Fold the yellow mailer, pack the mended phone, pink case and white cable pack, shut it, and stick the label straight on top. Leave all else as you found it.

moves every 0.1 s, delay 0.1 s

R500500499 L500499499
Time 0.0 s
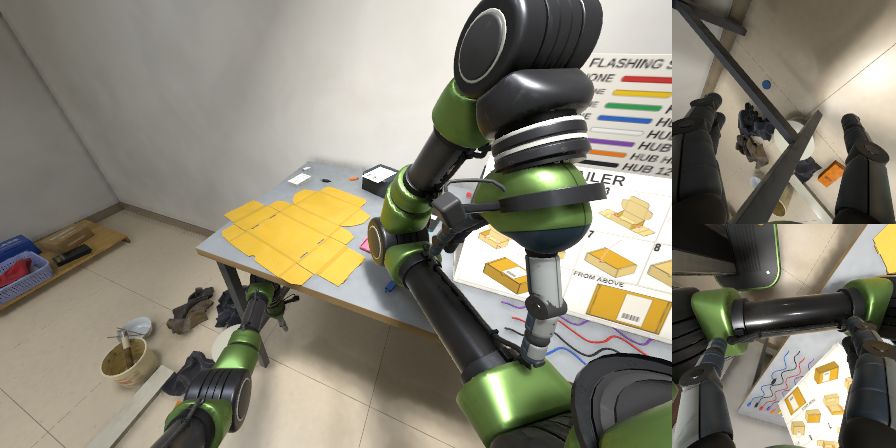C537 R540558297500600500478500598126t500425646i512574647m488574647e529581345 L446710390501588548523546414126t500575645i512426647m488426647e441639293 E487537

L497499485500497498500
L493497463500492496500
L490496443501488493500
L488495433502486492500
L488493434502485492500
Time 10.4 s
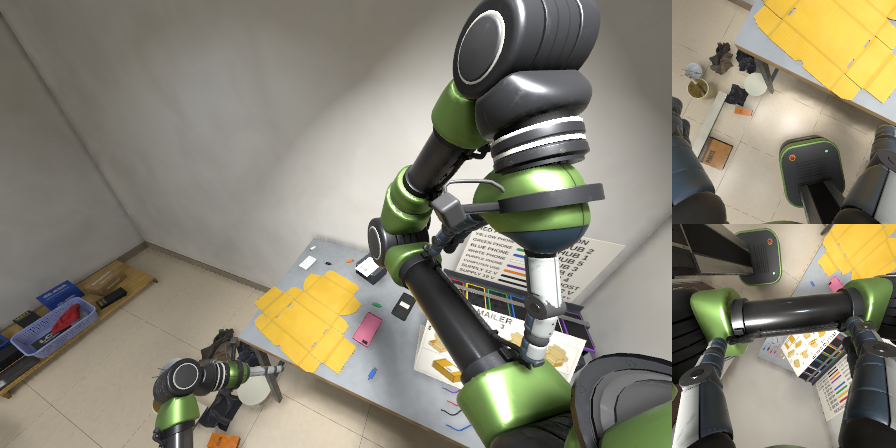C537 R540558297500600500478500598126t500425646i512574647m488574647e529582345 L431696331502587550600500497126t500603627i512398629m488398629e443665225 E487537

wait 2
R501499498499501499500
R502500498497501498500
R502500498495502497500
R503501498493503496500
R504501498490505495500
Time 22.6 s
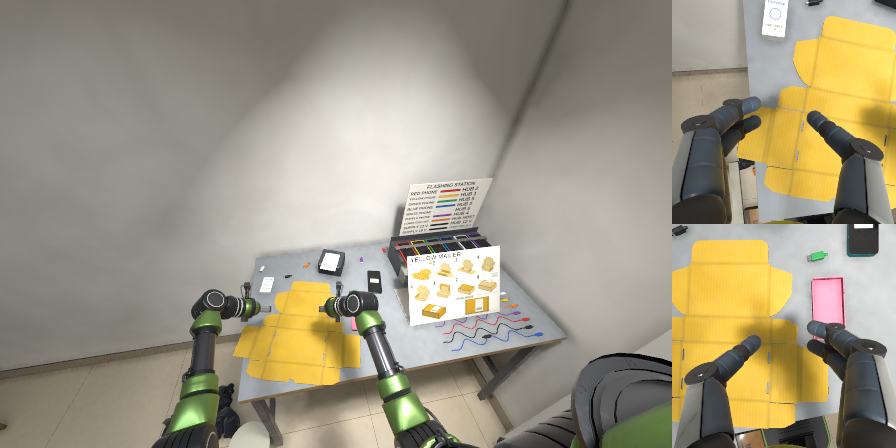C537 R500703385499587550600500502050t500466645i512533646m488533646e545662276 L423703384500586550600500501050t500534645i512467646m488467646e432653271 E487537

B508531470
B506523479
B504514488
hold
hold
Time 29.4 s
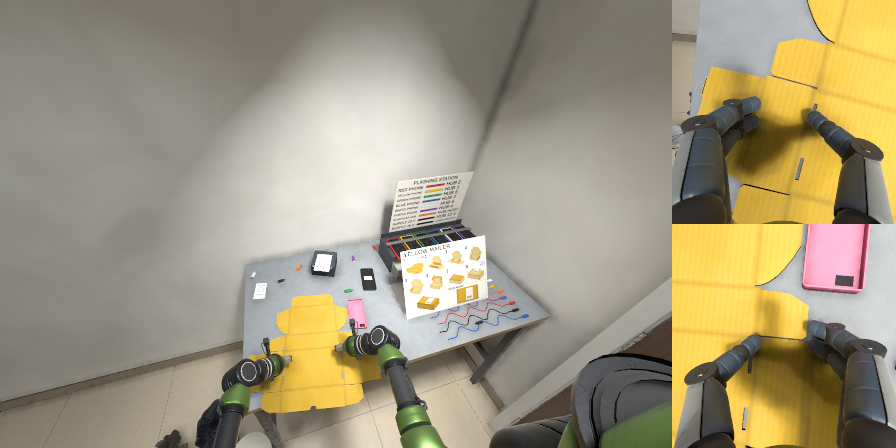C537 R512734369487586549597500526050t500466645i512533646m488534647e548664263 L442734351486587547596501526051t500534645i512467646m488465647e441665236 E487537

R502499500 L502499498
R502492505496499503500 L497492501499501495500
R504485510493499506500m500498500 L493485502498502490500
R504483512489498510500 L490483504497502485500
R504487509487497513500m500500501 L490488503495502482500m500498500
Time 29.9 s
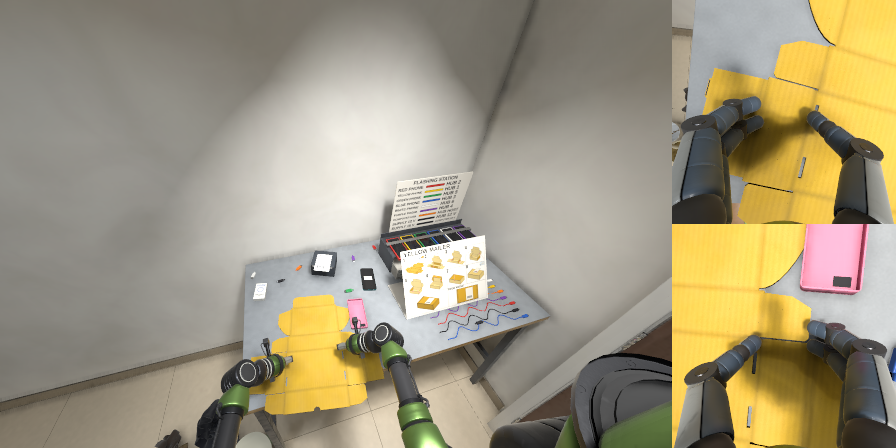C537 R514731371482588544596506527050t500466645i512533646m488532646e548664268 L442731351493588546596494526048t500534645i512467646m488471646e440665237 E487537

R504491507485497515500 L491492503494503480500m500496500
R504493506484497515500m500501500 L491493503494503479500
R504493506484497515500 L491493503495503479500m500497500
R504493506484497515500 L491493502495503479500
R504493506484497515500 L492493502494503479500
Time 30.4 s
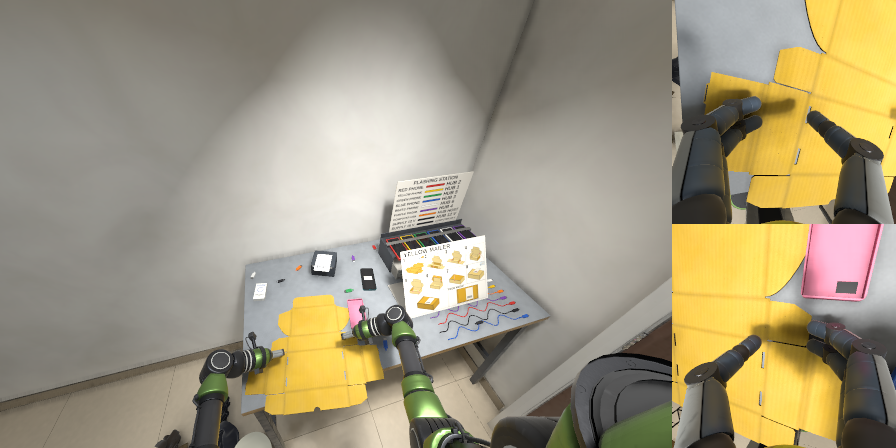C537 R515728373463590525591530528050t500466645i512533646m488533647e550661280 L439728352518590539593471524049t500534645i512467646m488468646e437663244 E487537

R503493505485497514500 L492493502495503480500
R502494503490498510500 L494495501496502486500
R501496501
hold
hold
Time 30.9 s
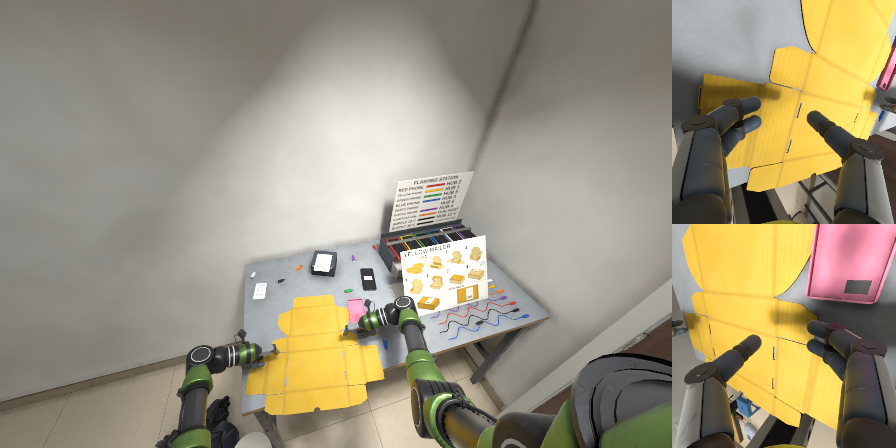C537 R516726374447585507583550523050t500466645i512533646m488533646e553655294 L437726352541585533584450524050t500534645i512467646m488468646e431661253 E487537

R500499498500500500500
hold
R500500500
L500500500
L500500500
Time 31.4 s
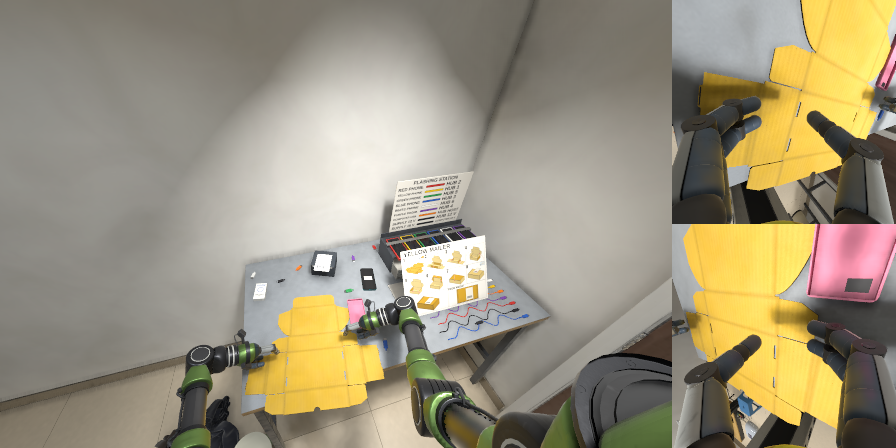C537 R515726375447585507583550523050t500466645i512533646m488533646e553655294 L437726352541585532584451524050t500534645i512467646m488468646e431661254 E487537

hold
L500500499
hold
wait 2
R500500498505503495500 L501500505503501507500
R500502498509506489500 L502501510505502513500
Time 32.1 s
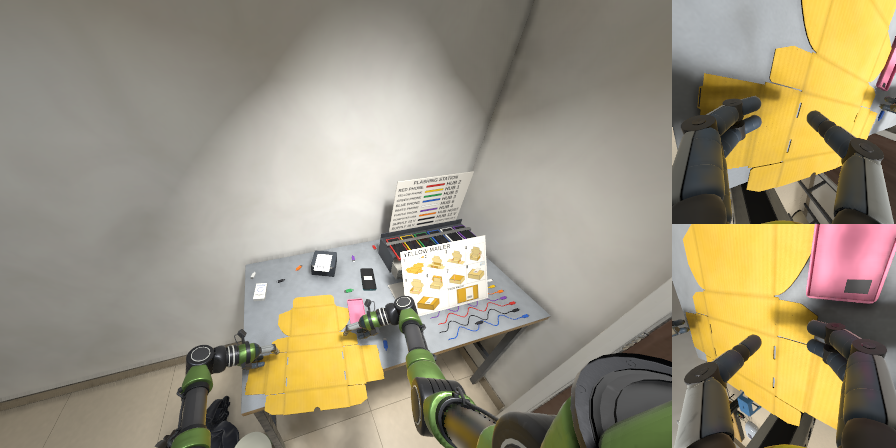C537 R516726375447585507583550523050t500466645i512533646m488533646e553655294 L437726352541585533584451524050t500534645i512467646m488468646e431661254 E487537

R500503497513508485500 L503502514507503519500
R501502497515509484500 L503503515507503520500
R500502497515509484500 L503503516508503521500
R500503497515509484500 L503503517508503521500
R500503498515509484500 L503503517508503521500
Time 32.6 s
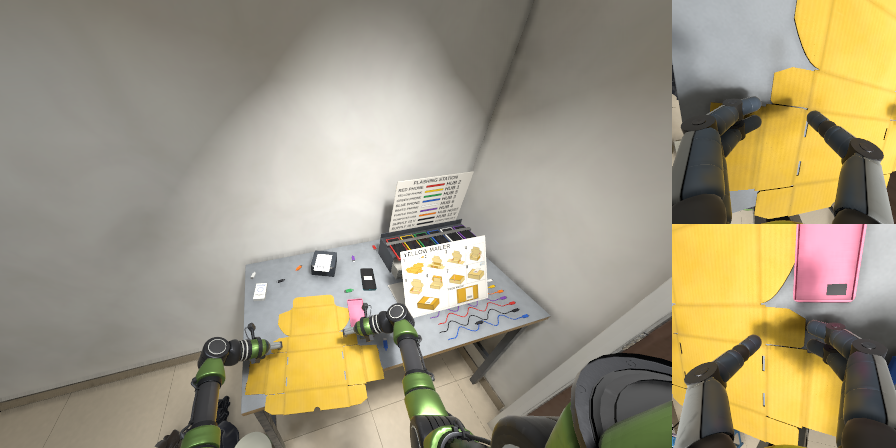C537 R516728375469590529594526520050t500466645i512533646m488533646e550661279 L437728359518590540595473516050t500534645i512467646m488467646e434661254 E487537

R500504498515509484500 L503503516508502520500
R501505498513508486500 L503505514507502518500
R501508498511507488500 L503508510506502515500
R501512498507504492500 L502512506
R500515498 L501514502
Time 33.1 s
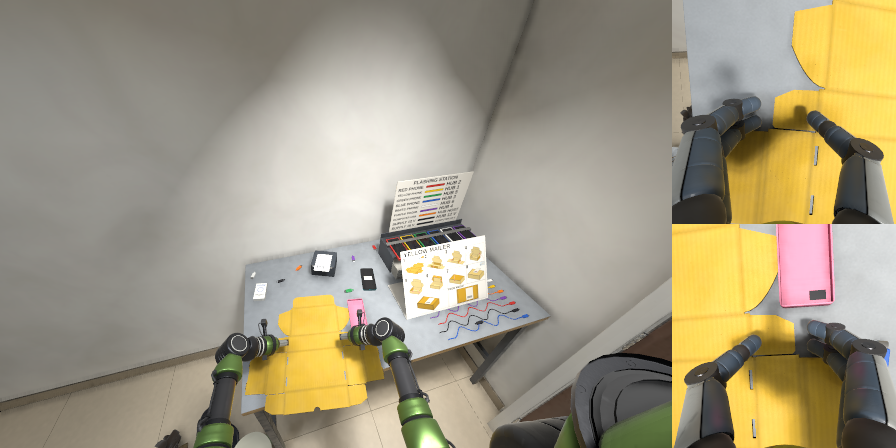C537 R517730375492587548599503511050t500466645i512533646m488533646e548664266 L438731366496587548599498511050t500534645i512467646m488467646e437661254 E487537

R500512498 L500511500
hold
hold
hold
hold
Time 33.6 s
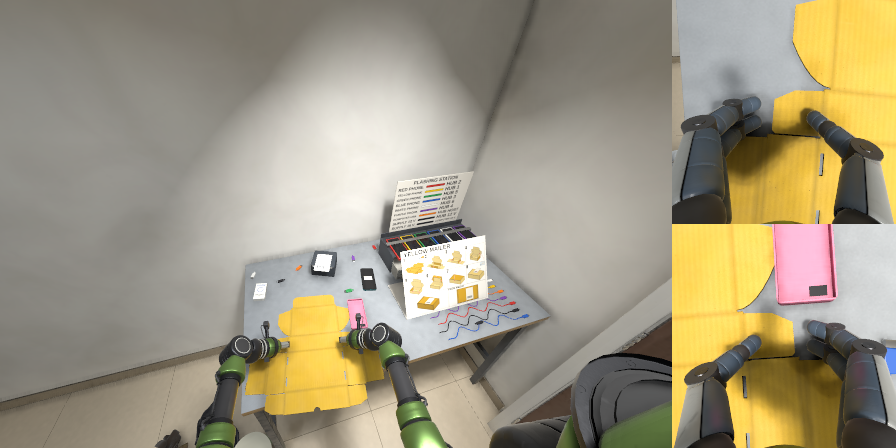C537 R517734374495587550599500510050t500466645i512533646m488533646e548664265 L438734366495587549599500511050t500534645i512467646m488467646e437661255 E487537

hold
hold
L500499499
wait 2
R501500495 L501499495
R501500492 L501500490
R501500490500498500500 L502500483500498501500
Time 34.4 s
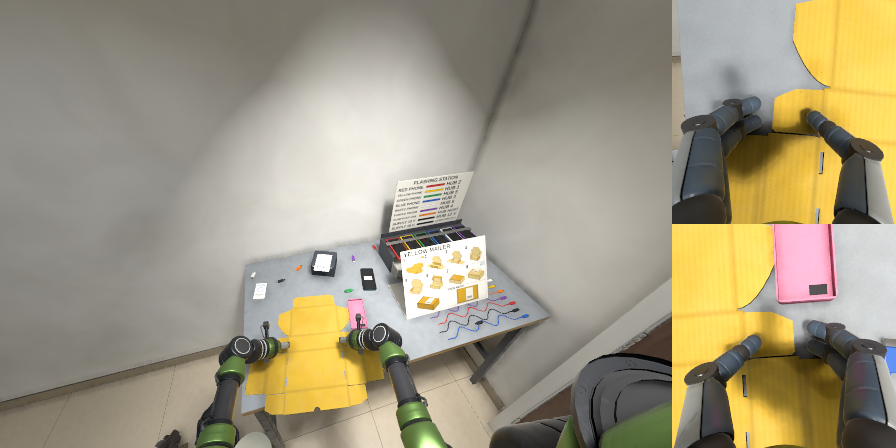C537 R517734374494587550599500510050t500466645i512533646m488533646e548664265 L438734365495587549599500511050t500534645i512467646m488467646e437661254 E487537

R500500491500495500500 L502499477500495501500
R500500492500493500500 L503500472500492500500
R499500493500491500500 L503499470500491500500
R499500494500491500500 L504500470500491500500
R499500494500492501500 L504500472500492500500
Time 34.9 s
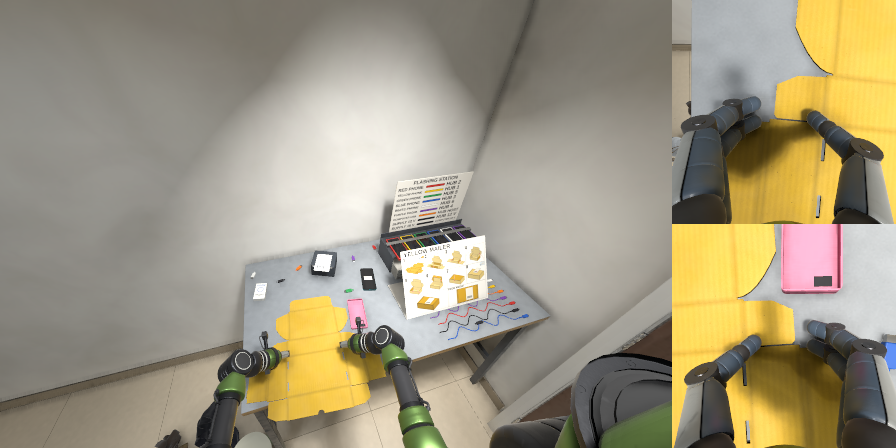C537 R517734371490586549598500519050t500466645i512533646m488533646e548664263 L439734356490587548598500520050t500534645i512467646m488467646e439664244 E487537

R499500495500494501500 L503500477500494500500
R499500496500495500500 L502500483500495500500
R499500497500497500500 L501499490
R500498499 L500498496500499499500
R499492503496499504500m500498500 L498491503499500495500
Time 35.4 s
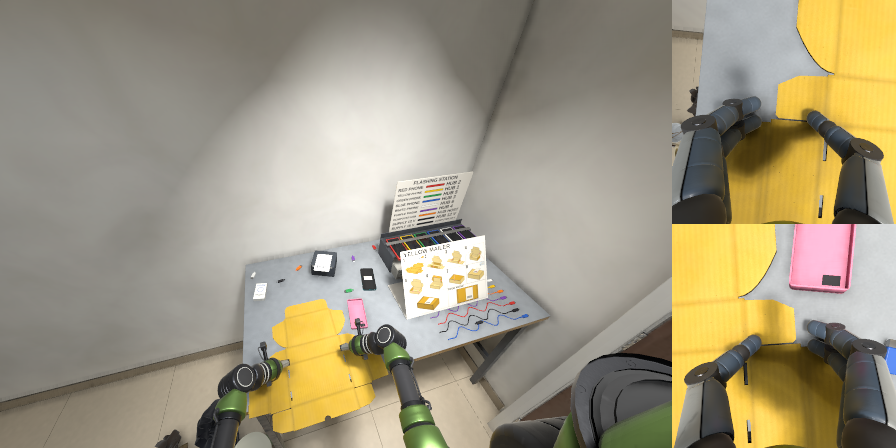C537 R516734370486586549596500527051t500466645i512533646m488534646e548664264 L440734348486587547596500527050t500534645i512467646m488467646e441665233 E487537

R499485507493499507500m500498501 L496485507498501491500
R500483510489498511500 L495484508496502486500
R501487509486498513500m500500501 L496488507495503482500
R501491507485497514500m500500499 L496492505495503479500
R501492506485497515500 L496492504495503479500
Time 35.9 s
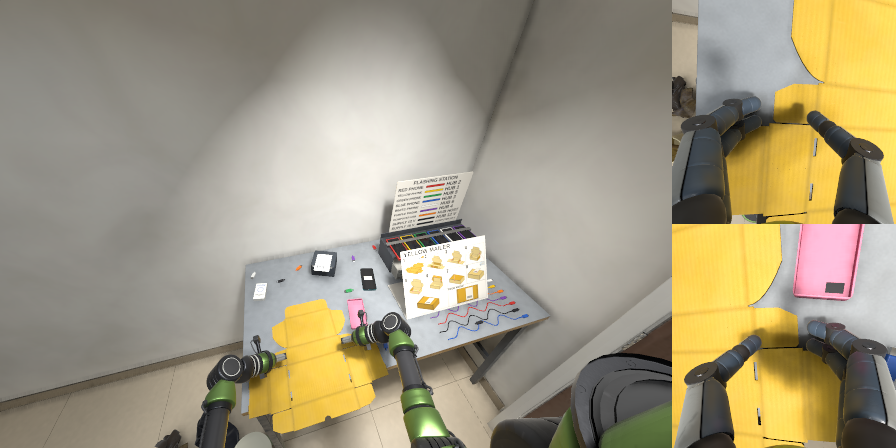C537 R516730372474590536595516528050t500466645i512533646m488533647e549663271 L439730350503590543596485525050t500534645i512467646m488467646e440664238 E487537

R501493505484497515500 L495493503494503479500
R502493506484497515500m500501500 L495493503494503479500
R502493506484497515500 L496494504494503479500
R502493506485497514500 L496494504495503480500
R501495503490498510500 L497495503496502486500
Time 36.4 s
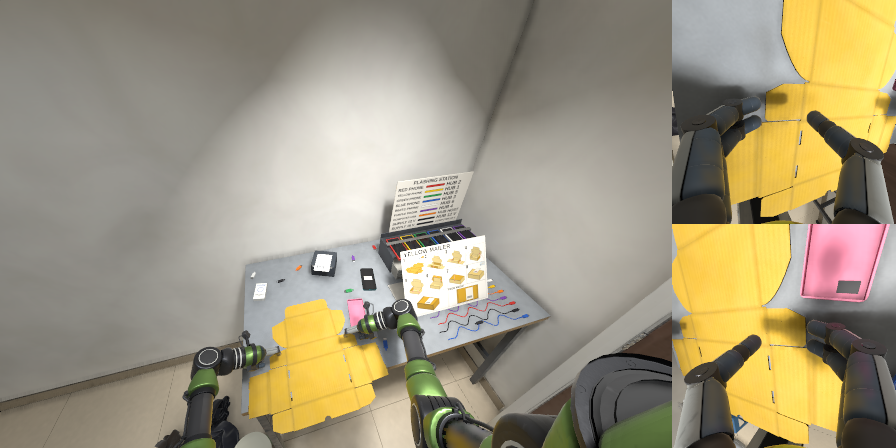C537 R516727374453587514587543525050t500466645i512533646m488533646e551658287 L438727352533588535588458524050t500534645i512467646m488467646e434662249 E487537

hold
hold
R500498498
R500498499500500500500
hold
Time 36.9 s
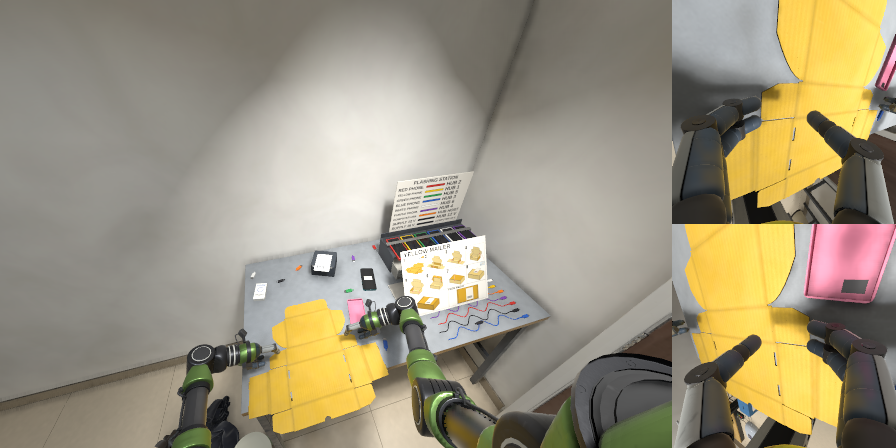C537 R516726375447584507583550523050t500466645i512533646m488533646e553655295 L438726353541585532584451524050t500534645i512467646m488467646e431661254 E487537

hold
hold
R497510502 L504510504
R494519503 L509519508
R491518502 L511518509
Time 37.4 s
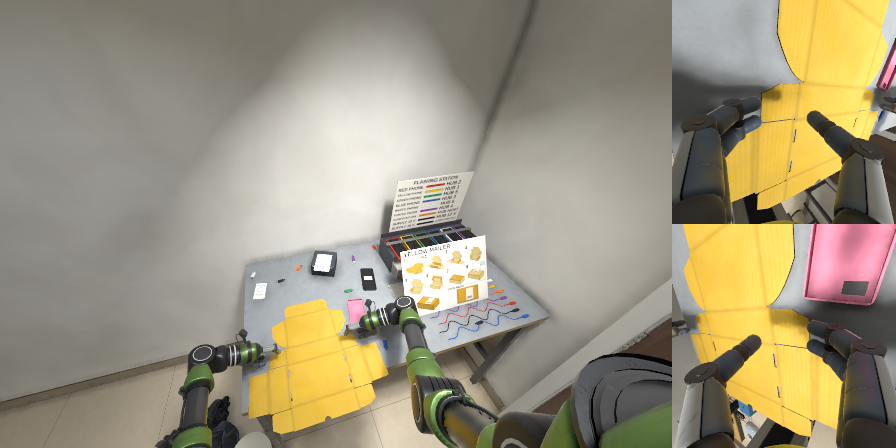C537 R516728375447584507583550523050t500466645i512533646m488533646e553655295 L438728353541585532584451524050t500534645i512467646m488467646e431661254 E487537

R491510500 L510510507
hold
R497499498 L504499500
R498499497 L502498499
R499498498 L502497499
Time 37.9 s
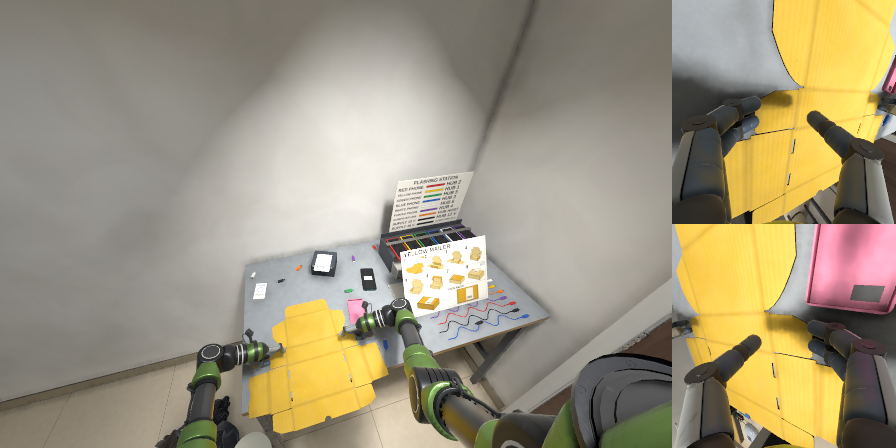C537 R513731376447585508583550523051t500466645i512533646m488535646e552653299 L441731356541585532584451524051t500534645i512467646m488465646e431659258 E487537

R499497498m500497500 L501496499m500504500
R499495498 L501495499
R499493498m500496500 L501494499m500506500
R499492498 L501492499
R498491498m500495500 L502491500m500507500
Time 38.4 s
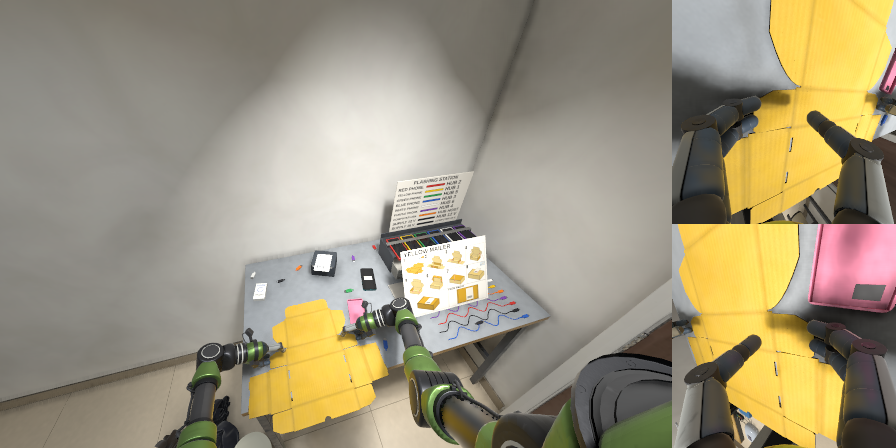C537 R513730376447585507583550523052t500466645i512533646m488536647e552654298 L441730356541585532584451524052t500534645i512467646m488464647e431660257 E487537

R497489498m500494499 L503490500
R496487498m500493499 L504488500m500508499
R494486497m500492499 L506486500m500509499
R492484497m500491499 L508484501
R489483496m500490499 L511483502m500510498
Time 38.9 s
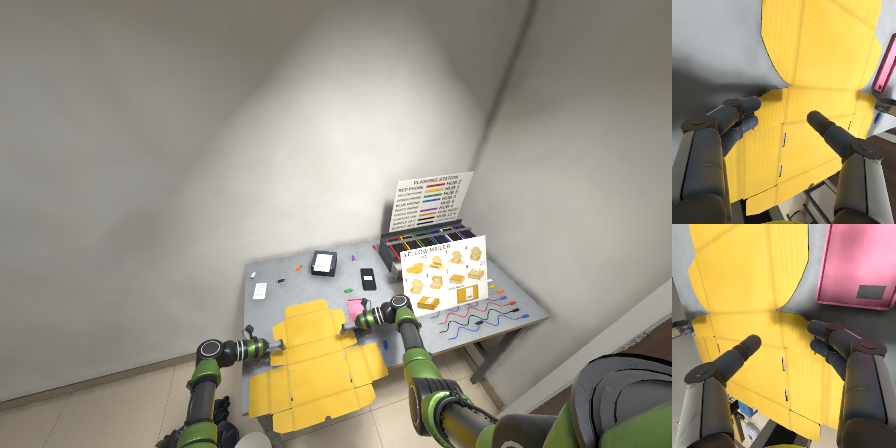C537 R512725375448585507584550523052t500466645i512533646m488537647e552655295 L443725356541586532584451524052t500534645i512467646m488464647e432660256 E487537

R486483495m500489499 L514483502m500511498
R483486494m500489499 L517486503501500499500
R478494493499500502500m500488499 L521494505501500498500m500510499
R473502491499500503500m500490499 L526502506501500497500
R470509490498500506500 L529508507501500495500m500502501
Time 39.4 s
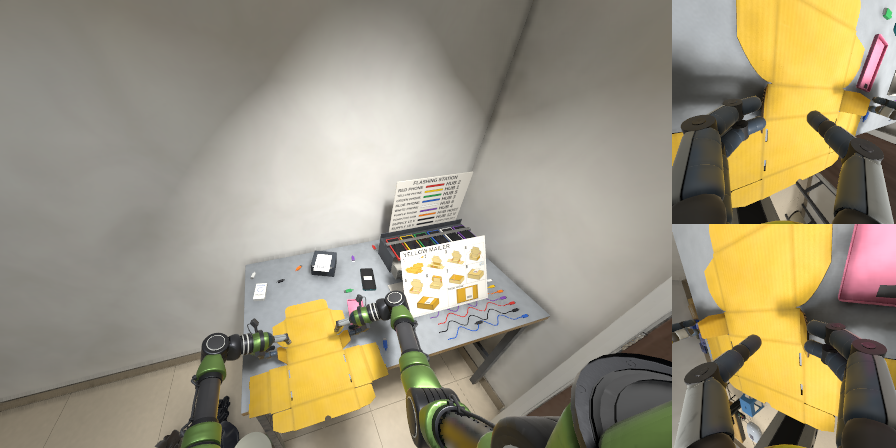C537 R506719375448585508584550523047t500466645i512533646m488526644e549657291 L448719359541585533584451523046t500534645i512467646m488476644e434661255 E487537

R469512489497500508500m500504502 L529511507502500492500m500494503
R472514490497501510500m500513505 L528514506502500490500m500486505
R475516491497501511500m500518505 L526517505503500489500m500480506
R480518493497501512500m500512503 L522519505504500489500m500485503
R484521494497500511500m500510502 L516521502504500489500m500489501
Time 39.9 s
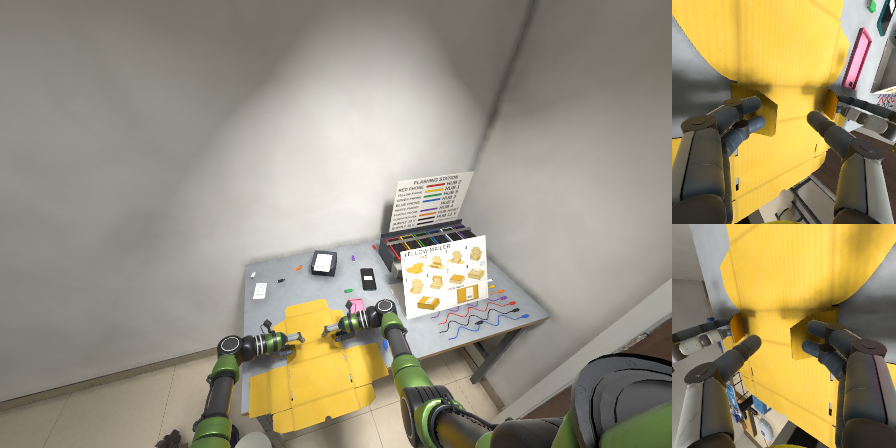C537 R494724370438578504577560521048t500466645i512533646m488529646e547657291 L461724361551579535577440522049t500534645i512467646m488470647e435660258 E487537

R490516496498500508500 L510516501m500492501
R496506498m500505500 L503506500
R505486500501500498500 L496486498499500502500m500498500
R512470501502500493500 L489470495498500507500
R519457504504500489500 L481457493497499511500m500499500
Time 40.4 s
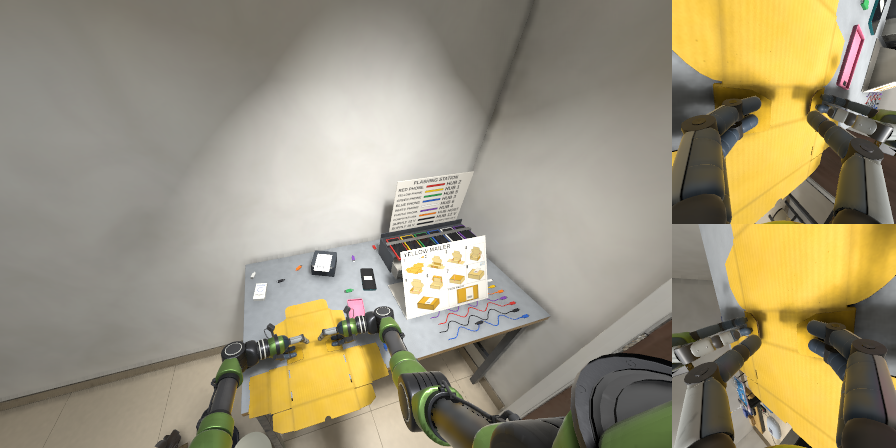C537 R492725370434575503574565520052t500466645i512533646m488536647e547655293 L463725361555576536574436521052t500534645i512467646m488463648e435659259 E487537

R523456504504500487500m500500499 L477457492497499512500m500502499
R518469503m500497499 L482469494498499509500m500504499
R510484502501500495500 Lm500504499
Rm500497500 Lm500503500
hold
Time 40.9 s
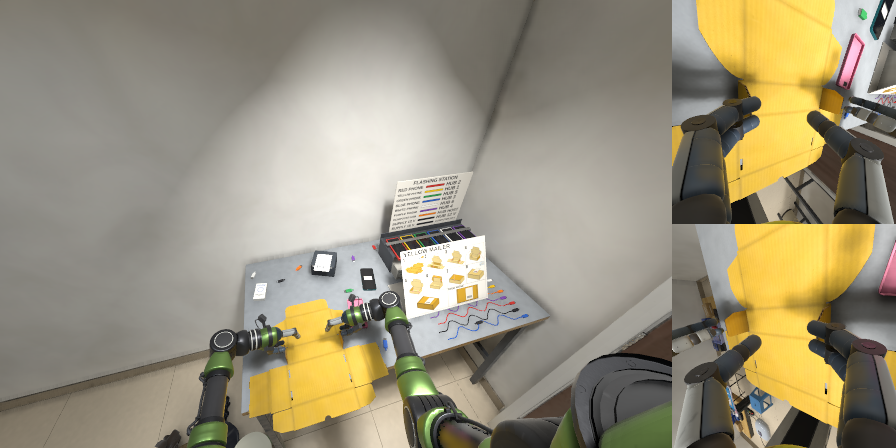C537 R498713372443582506581555522051t500466645i512533646m488534646e548658288 L456713360545582534581446523051t500534645i512467646m488466647e436661254 E487537

L500499499
hold
hold
hold
R499500498
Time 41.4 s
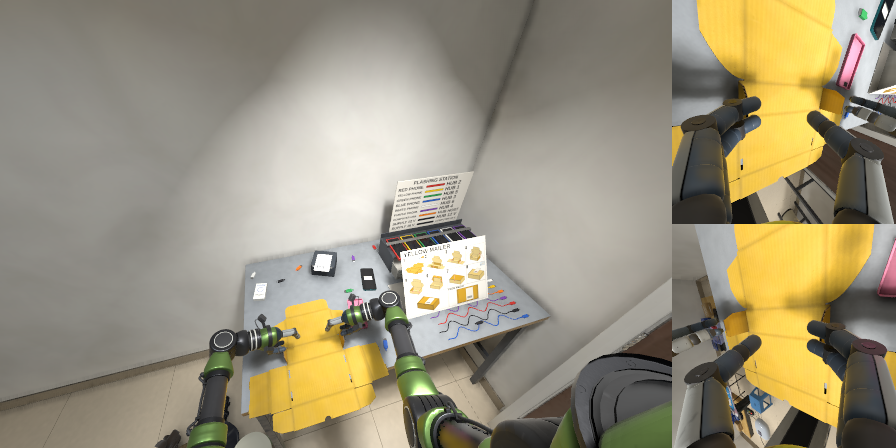C537 R498713372443582506581555522050t500466645i512533646m488533647e548658287 L456713360546582534581446523050t500534645i512467646m488467647e436661254 E487537

hold
hold
R500499499
hold
hold
R496500490502500493500t500491500i500509500m500509500 L502498478501506500500t500492500i500508500m500509500
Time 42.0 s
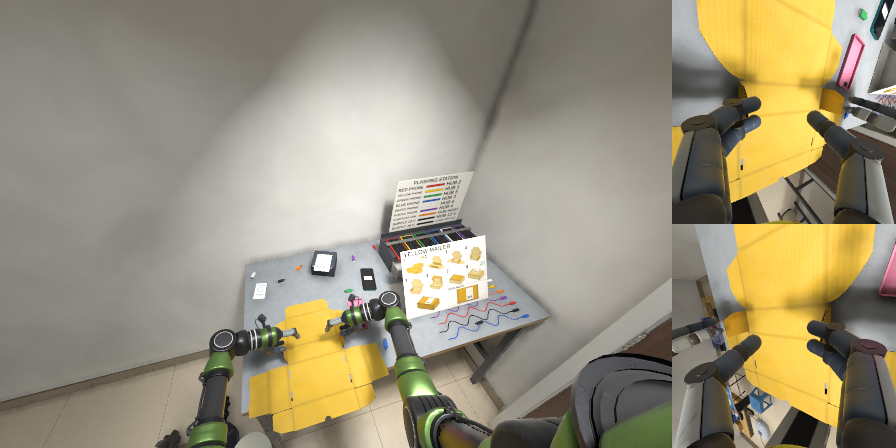C537 R498713371443582506581555522050t500466645i512533646m488533647e548658287 L456713360546582534581446523050t500534645i512467646m488467647e436661254 E487537

R492501481503500485500t500488500i500512500m500512500 L504496458502512500500t500488500i500511500m500512500
R489502473504499479500 L505496441503517499500t500488500i500511500m500512500
R489502471504499478500t500494500 L506495437504518499500t500488500i500511500m500513500
R489502471504500478500m500503500 L510499437505515499500t500498500i500501500m500501500
R489503473504500478500 L518503441506511499500t500492498i500506499m500507498
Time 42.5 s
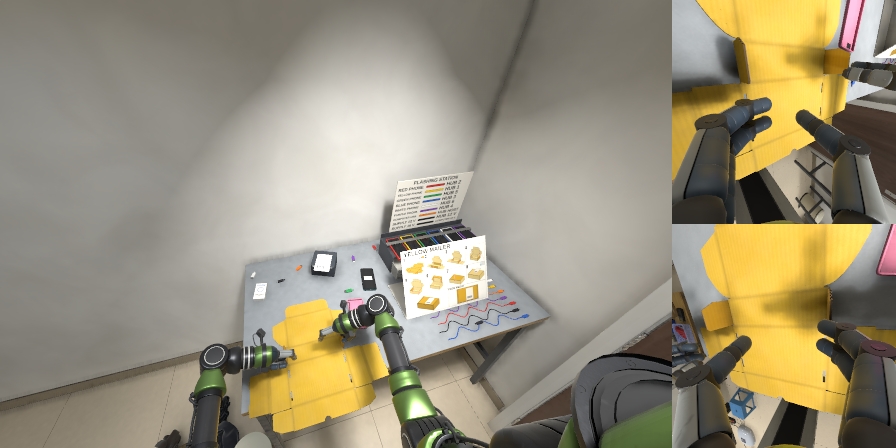C537 R495715363463593509591534525073t500454645i512544646m488544647e546661278 L458712341552581528583445506022t500520645i512480646m488481647e438664244 E487537

R489503473504500478500 L528510445508504499500t500497500i500503500m500504499
R490505474505499478500 L536513450510499499500t500496500m500505500
R491512476504499481500 L540516452511495500500t500498501i500503501
R492522479504500484500 L542517454511493499500t500496498i500503499m500503499
R495536487502500490500 L541520454511492499500t500485494i500512496m500511496
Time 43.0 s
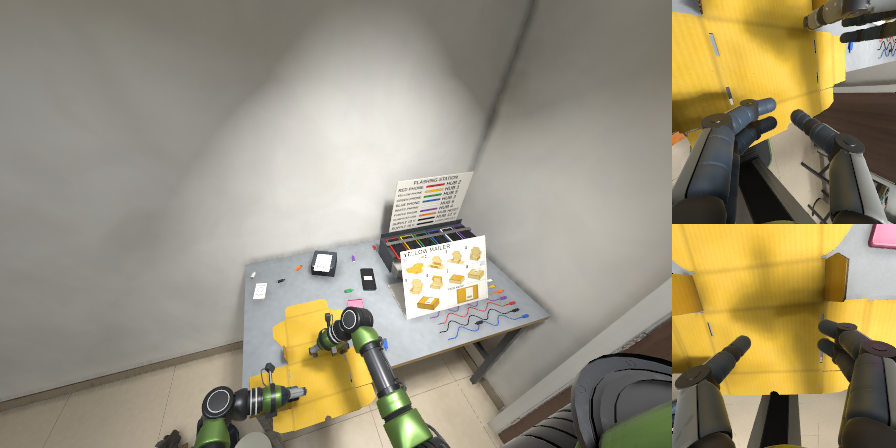C537 R491718353494599515597502526074t500454645i512545646m488545647e544663269 L471716319553576538583445496014t500516645i512483647m488486646e444664219 E487537

R498545493 L539524456511492499500t500498499i500502499m500502499
R500542498 L533533460511493499500t500494498i500505498m500505498
R500532499 L526543465511493499500t500508504i500496503m500494503
R500521499 L518552474511493499500i500497502m500495502
R500514499 L512554485511493499500
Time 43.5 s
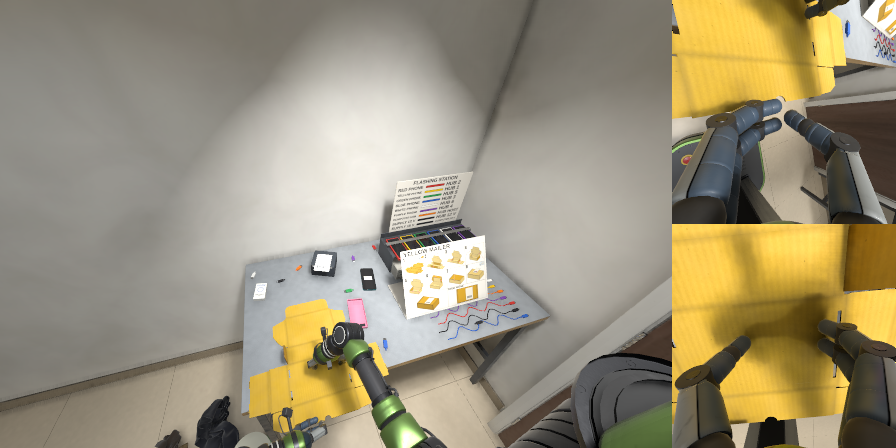C537 R490734351500599516596496526074t500454645i512545646m488545647e542663269 L486730303548568555583444496004t500511644i512488645m488489645e440660199 E487537

R501509499 L503543504509494500500
L497526521507495500500
Rt500498501 L495501525
L496481519501498500500
Rt500497501 L497468514499498500500
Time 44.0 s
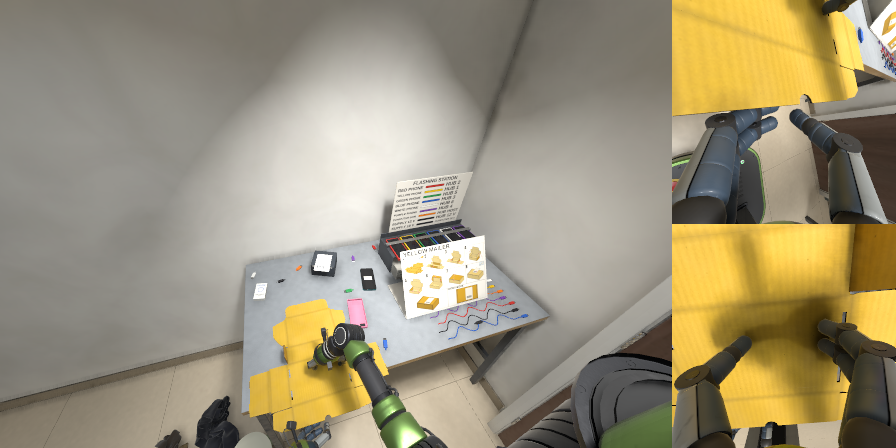C537 R490735352498599516596497526073t500455645i512545646m488546646e542663270 L486742308544561565583444496011t500515646i512486646m488486646e438662207 E487537

L497464515499497500500
L496467523497495500500
Rt500498501 L494472529495494501500
L493480535494493500500
Rt500497501 L492487539496493500500
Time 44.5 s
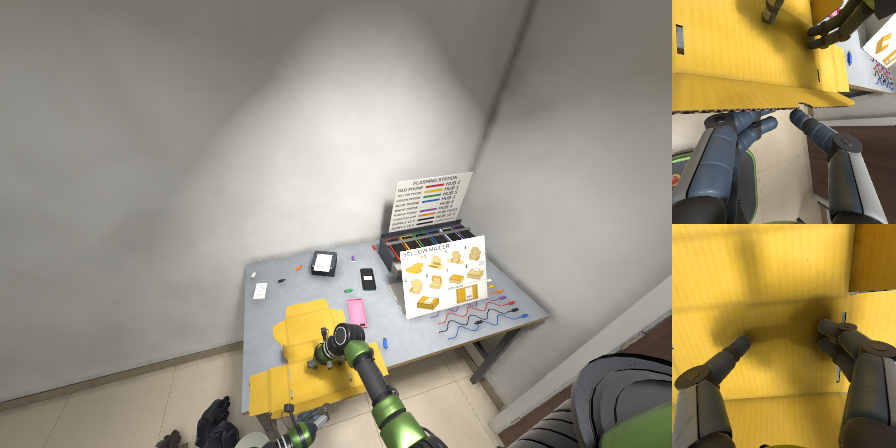C537 R490735352498599517597498526074t500454645i512545646m488545646e542663270 L484729316539565565583444506011t500515646i512486646m488486646e438661204 E487537

L491497540499493500500
Rt500497501m500501501 L490504540503495501500i500500501
L487505539505496501500
L486503536505497501500i500497502
Rt500497501 L488501526i500495502
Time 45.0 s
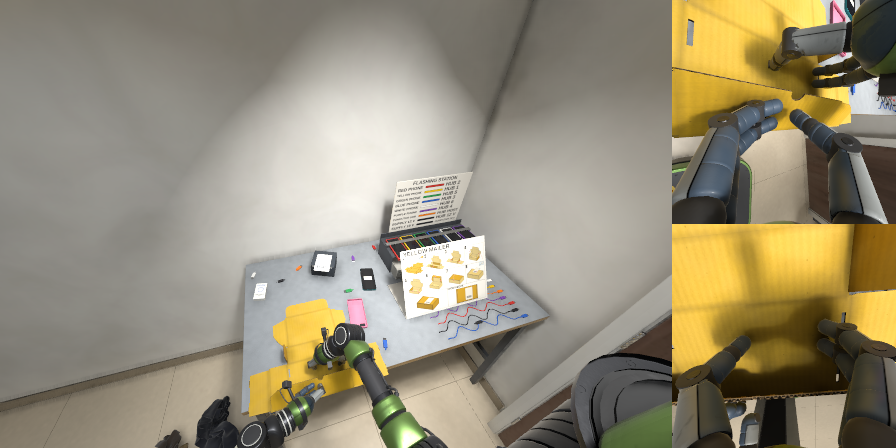C537 R490735352498599516597498526074t500454646i512545646m488545647e542663270 L480729330535564568582444510008t500515646i512492644m488487646e440663213 E487537

L493502517i500490504m500496502
Li500486506m500491504
L499502506i500483506m500489505
Rm500502500 L505496490497502500500i500481507m500487506
L511488472494504499500t500504500i500475507m500482506
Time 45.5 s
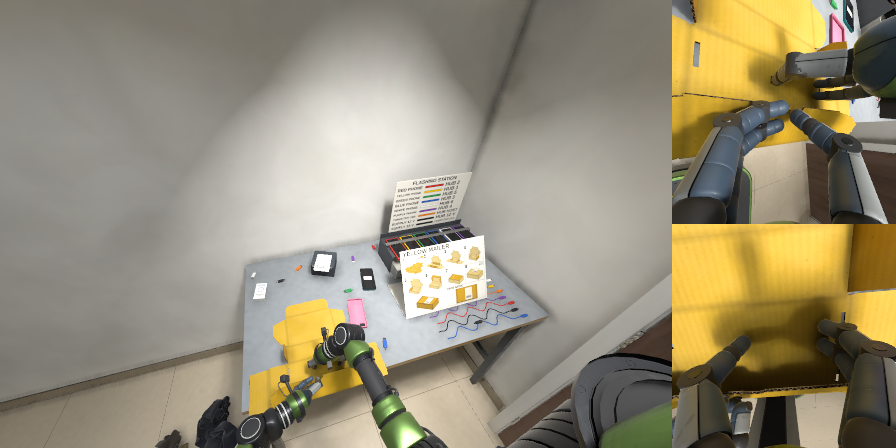C537 R490735352498599517597498526074t500454646i512545646m488545647e542663271 L479728333534563570582444511005t500515646i512494644m488491645e440664216 E487537

Rm500503500 L511478459493505500500t500512500i500466505m500473504
Rt500497500 L505469457496503502500t500520500i500462500m500476500
L492472465496500508500t500525500i500457494m500478498
Rm500503501 L480481474494496514500t500527500i500456490m500479498
L471489482492494518500t500528500i500458487m500477499
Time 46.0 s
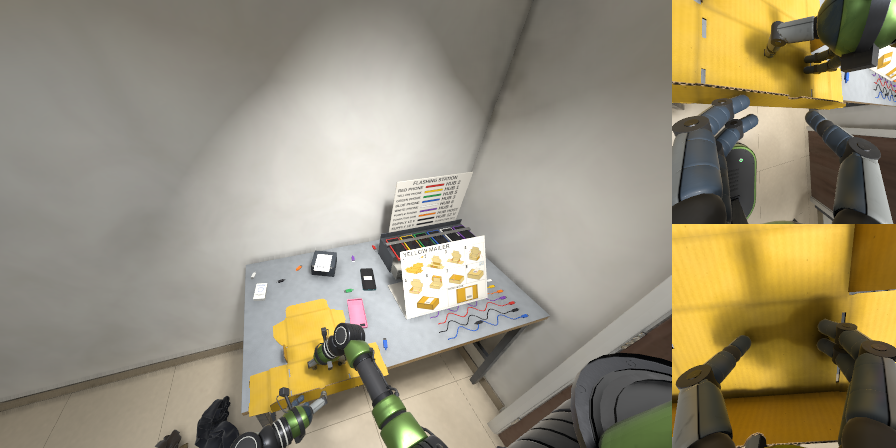C537 R490735352498599516597498526074t500454646i512545646m488545646e542663270 L480719318532570564585449512065t500537646i512448646m488461648e438660201 E487537

L466493485491493519500t500523499i500466487m500479499
Rt500496500 L461495485490493518500i500486496
L456497485489494518500i500512507
L449500485487497517500i500520509
L443502486485499516500t500501500i500520508
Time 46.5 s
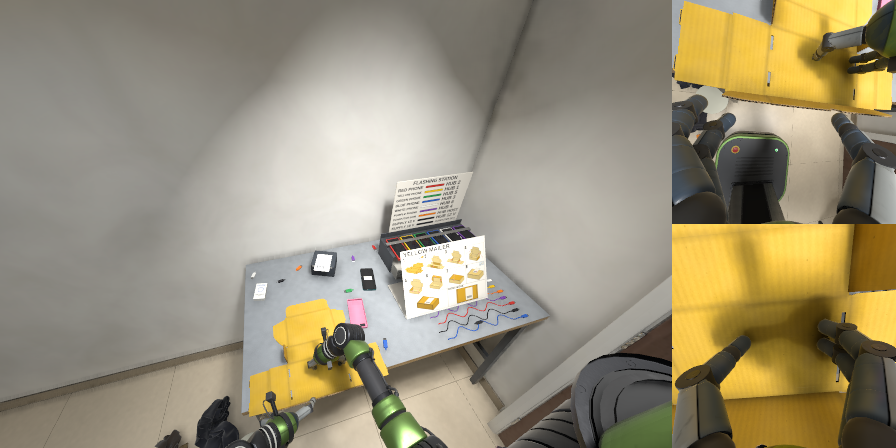C537 R490735352499599516597497526074t500454645i512545646m488545647e542663270 L464717310507583555594476525117t500563645i512420640m488437647e439657192 E487537

Rm500504500 L439504486483501514500i500512504
L441504487484501513500i500506502
Rt500496501 L457503491488501510500
hold
hold
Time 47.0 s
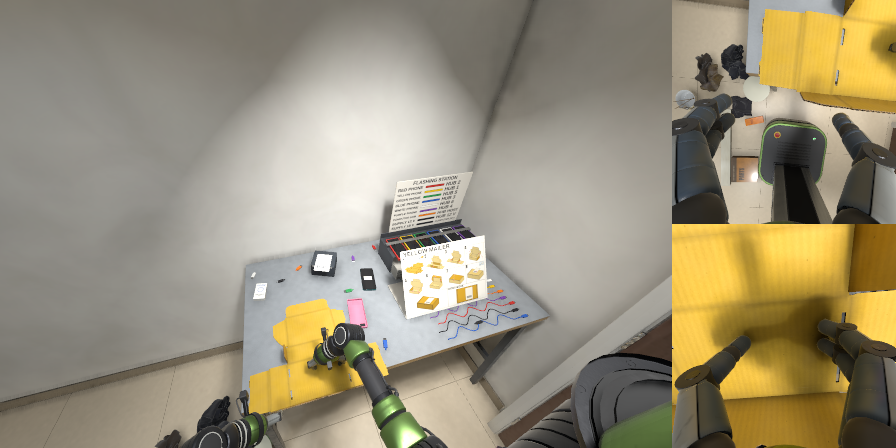C537 R490735352498599516597497526074t500454645i512545646m488545647e542663270 L441718304491592537596499527110t500564645i512437646m488437646e450658196 E487537

L499500500
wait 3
Rt500495500
L500501502
L500502503
hold
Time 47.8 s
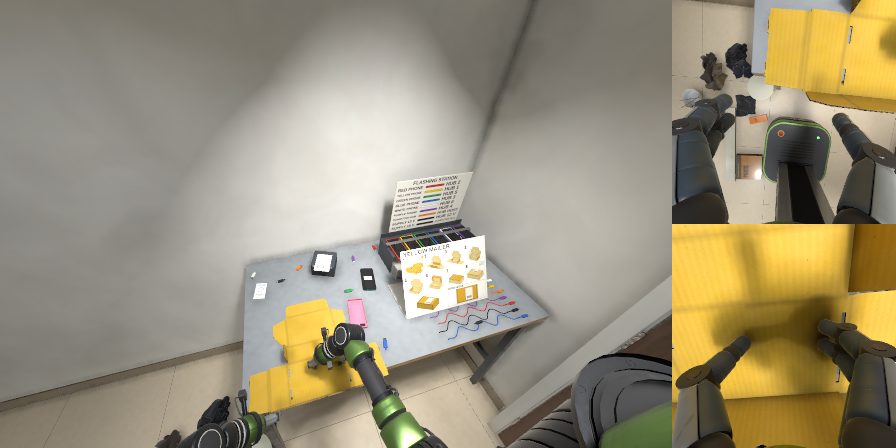C537 R490735352498599516597498526074t500454645i512545646m488545646e542663270 L440718304490593536596501527110t500564645i512437646m488437646e450659197 E487537

Rm500505500
Rm500505501 L500500501
Rt500495501
hold
L500502500
L497517497499500499500
L495534495497501499500
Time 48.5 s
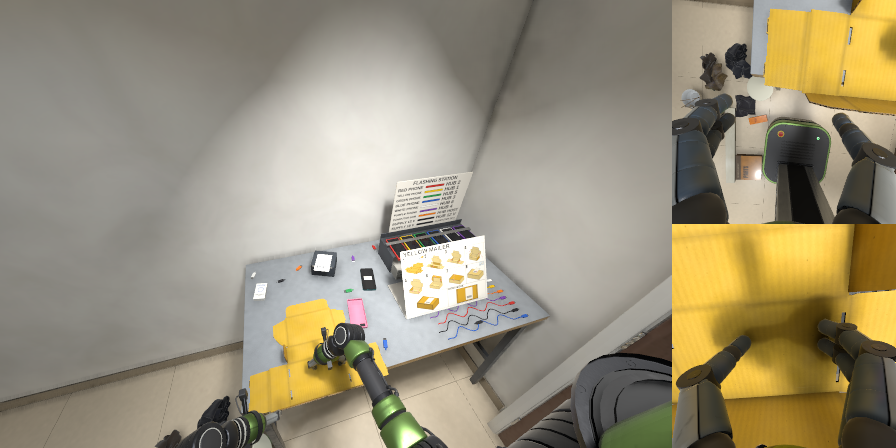C537 R490735352498599516597497526074t500454646i512545646m488545647e542663270 L440719305490593536596501527110t500564645i512437646m488437646e449659198 E487537

L493542502
Rm500505500 L492538513
L491521526500500499500
L492505534500501498500
Rt500494500 L498494539500501496500
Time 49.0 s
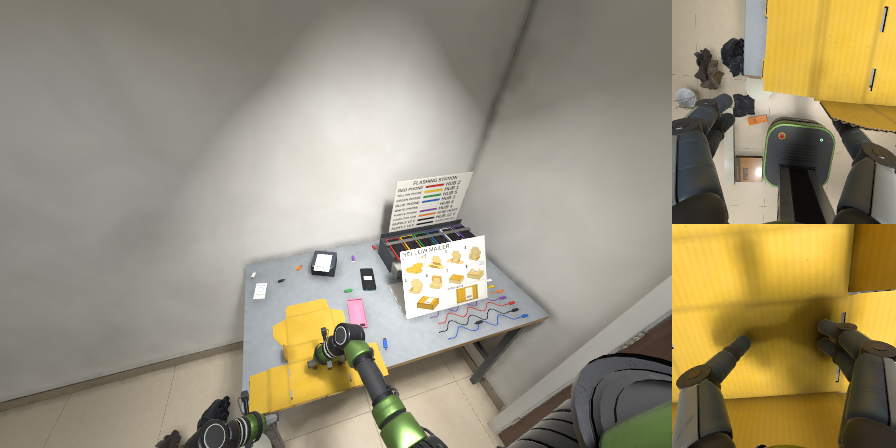C537 R490735352498599516597498526075t500454646i512545646m488546647e542663270 L437733309491594534597500526110t500564645i512437646m488437646e449661204 E487537

Rm500504500 L507491540501502495500
L518492536500502494500
L528494529498501495500
Rm500503500 L536497518496501497500t500501500
L540501506495500499500
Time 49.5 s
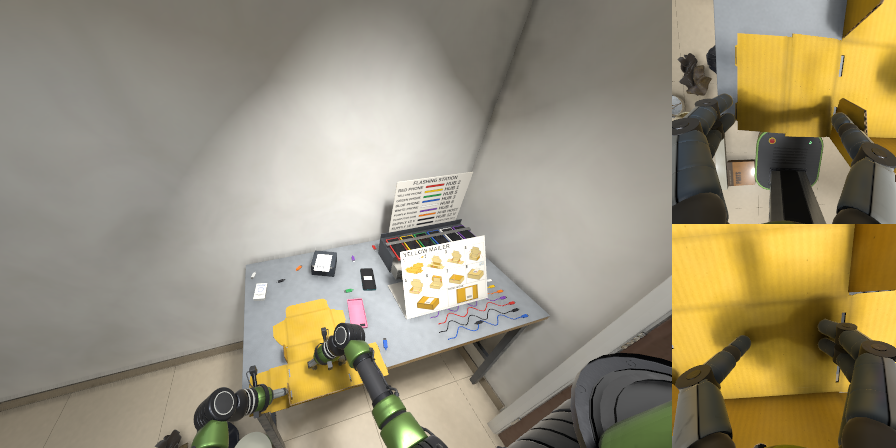C537 R490735352498599516597498526075t500454646i512545646m488546647e542663270 L443730324498595533597494523109t500563646i512437646m488437646e444664218 E487537

L540505493496499501500
L536507483497499503500t500502500
L524506483
R501506498t500491500i500504500m500506500 L511503490
R503490498t500481498i500512500m500516499 L493497504500500499500
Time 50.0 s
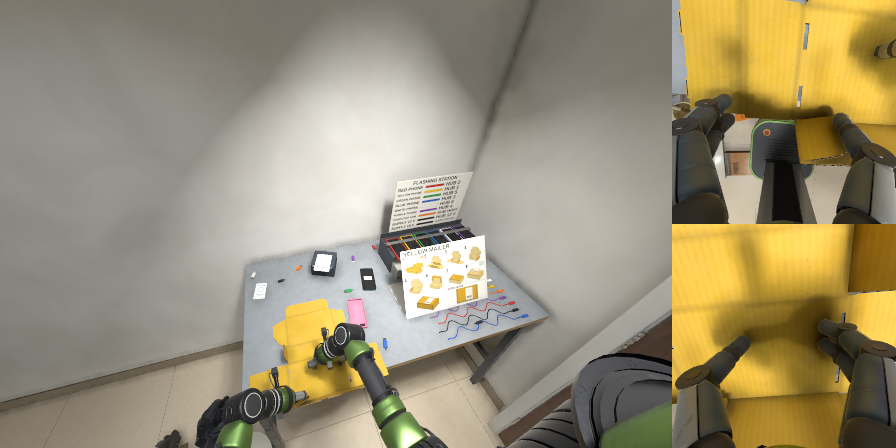C537 R490735352498599516597498526076t500453646i512545646m488546646e542663270 L457732320495596528597497525110t500565646i512437646m488437646e441664216 E487537

R508470497501501498500t500472497i500518500m500525498 L482491517501501497500
R521457496503501499500t500478497m500515499 L484489528499500499500
R537456492504501500500t500496500i500508500m500505500 L495492535496500502500
R551466487505500501500t500506502m500497501 L510496537493499505500t500499500
R557474483505500502500 L520500538492498506500
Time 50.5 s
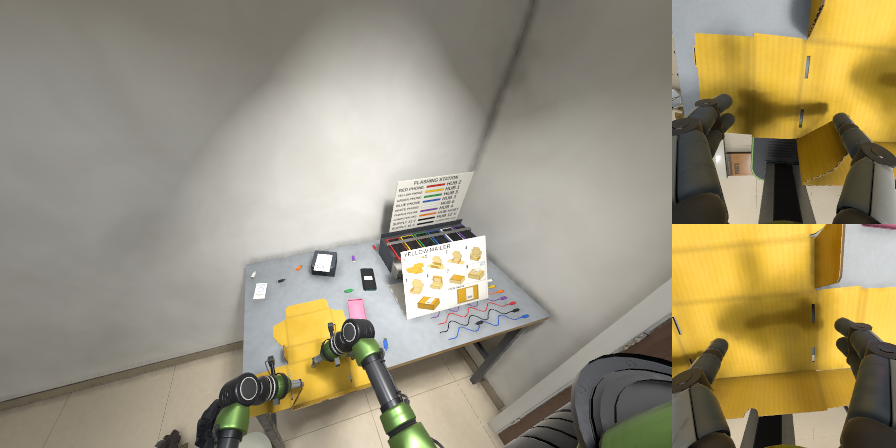C537 R499722349499598519597496525118t500429644i512563647m488566646e546664263 L454729329496597525597497524111t500565646i512437646m488437646e442665222 E487537

R559485479506500502500 L524505537494498505500
R559493475507500503500 L523510534
R559499471508500504500t500501500 L515514523499500501500
R558501469508500504500 L508516511
R557502469508500504500 L502516502
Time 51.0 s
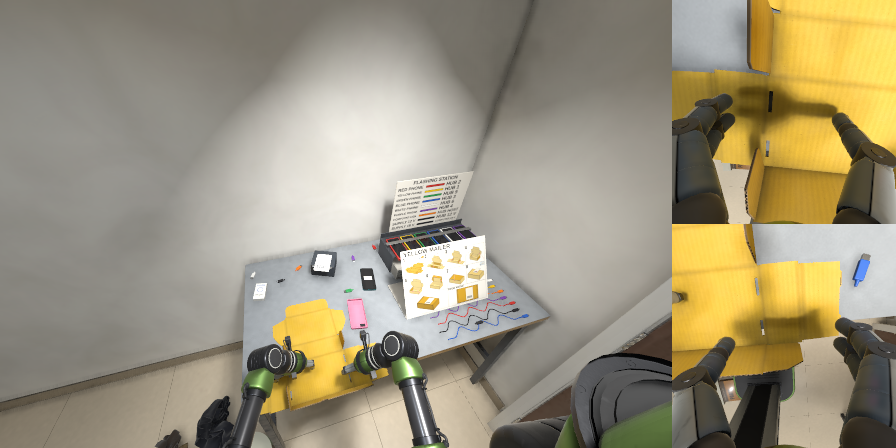C537 R523717340494596529597499525111t500435645i512563647m488564646e550664244 L461733343490598518596505526110t500564646i512437646m488437646e442664242 E487537

R555503470507500503500 L501513500
R539502478505500502500 L500509499
R521502488503500501500
hold
hold
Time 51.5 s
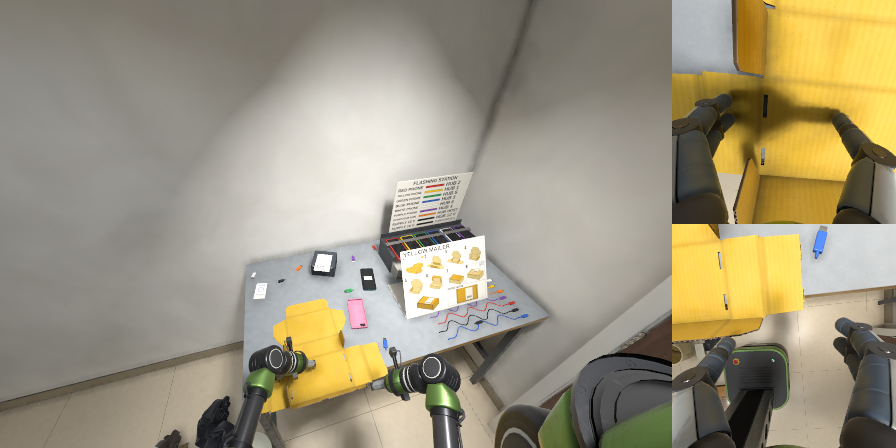C537 R541718332490592537597501525110t500436645i512563647m488564646e544662232 L462735345492598520597502526109t500564645i512437646m488437646e443664245 E487537

Lt500501500
hold
Lm500501501
hold
R501501502 Lt500502500
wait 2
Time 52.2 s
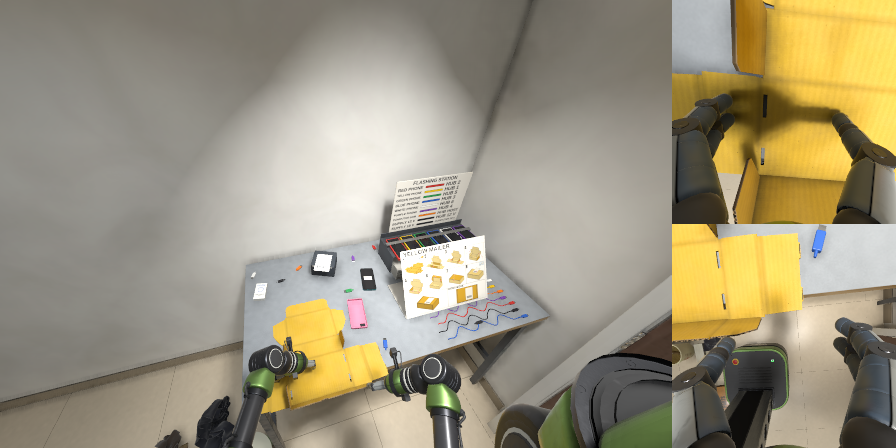C537 R541718332490592537597501525110t500436645i512563647m488564646e544662232 L462735344492598519597502526109t500563645i512437646m488437647e443664245 E487537

R500500501
hold
Lm500501500
hold
R502507498501500500500 Lt500503500
R506525493504500501500
R507540493507500502500 Lm500502501
R504544504
